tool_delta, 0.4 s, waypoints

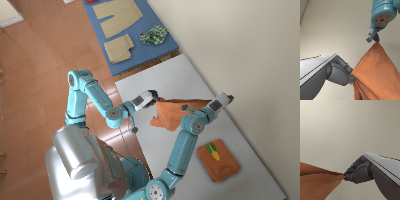R 244 731 351, 54 76 35, 64 -65 42, 0, tips 14 43 125, 22 49 125, 5 49 125. L -60 732 383, 47 79 40, -60 62 -51, 0, tips 15 -38 125, 22 -50 126, 4 -47 125. Base. Camera 2118, -11 88 46, 99 12 0

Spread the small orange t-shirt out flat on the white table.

R500481473500501500501t507538478i496475486m500487493 L468485515497511504501t506460478i495528485m501511493
